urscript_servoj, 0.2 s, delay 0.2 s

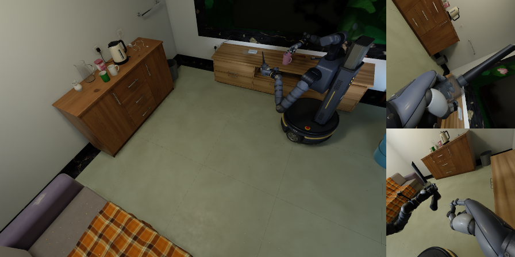R joints 50 64 -39 111 120 -64 34, 441 -151 725, -48 72 -49, 87 46 -17, 0, tips 32 78 95, 29 110 122, 5 40 64, -10 37 59, -22 37 55. L joints 12 33 -25 130 -14 -48 148, 562 148 701, 71 -69 11, -70 -68 21, 15, tips 16 -27 123, 21 -62 124, 5 -52 124, -13 -58 121, -27 -71 109. Torso joints 318. Base. Camera -465 1701 1961, 56 -31 -77, -62 -77 -15
servoj([0.8802, 1.1102, -0.6832, 1.9403, 2.0985, -1.1125, 0.5878]) # right
rq_move(255) # right
set_thumb([0.032, 0.078, 0.095]) # right
set_index([0.029, 0.110, 0.122]) # right
set_middle([0.005, 0.040, 0.064]) # right
set_ring([-0.010, 0.037, 0.059]) # right
set_little([-0.022, 0.037, 0.055]) # right
servoj([0.2064, 0.5705, -0.4337, 2.2656, -0.2400, -0.8369, 2.5905]) # left
rq_move(216) # left
set_thumb([0.016, -0.027, 0.123]) # left
set_index([0.021, -0.062, 0.124]) # left
set_middle([0.005, -0.052, 0.124]) # left
set_ring([-0.013, -0.058, 0.121]) # left
set_little([-0.027, -0.071, 0.109]) # left
set_torso([0.318])
set_base([0.000, 0.000, 0.0000])

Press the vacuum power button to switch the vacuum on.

servoj([0.8815, 1.1107, -0.6825, 1.9401, 2.0988, -1.1130, 0.5885]) # right
set_thumb([0.033, 0.078, 0.094]) # right
set_index([0.029, 0.110, 0.121]) # right
set_little([-0.022, 0.037, 0.054]) # right
servoj([0.2099, 0.5714, -0.4349, 2.2690, -0.2342, -0.8457, 2.5887]) # left
rq_move(255) # left
set_thumb([0.018, -0.049, 0.117]) # left
set_index([0.020, -0.050, 0.120]) # left
set_middle([0.005, -0.048, 0.123]) # left
set_ring([-0.013, -0.054, 0.120]) # left
set_little([-0.027, -0.070, 0.109]) # left
set_base([0.000, 0.000, 0.2205])
